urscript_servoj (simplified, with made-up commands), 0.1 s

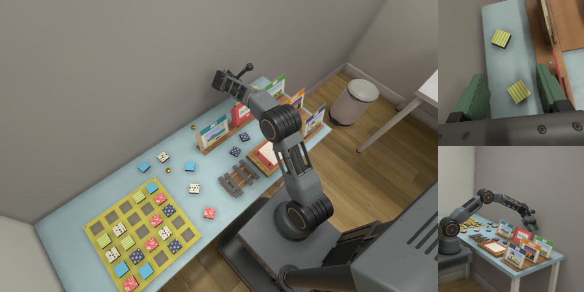R joints 12 44 70 -54 68 -76, 608 -257 130, -3 -76 -65, -100 4 -1, 61. Torso joints 392. Base. Camera 143 387 920, 34 -37 -86, -68 -73 5
servoj([0.2038, 0.7668, 1.2219, -0.9393, 1.1834, -1.3344])
rq_move(90)
set_torso([0.392])
set_base([0.000, 0.000, 0.0000])

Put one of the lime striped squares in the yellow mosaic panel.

servoj([0.2038, 0.7717, 1.2261, -0.9426, 1.1780, -1.3265])
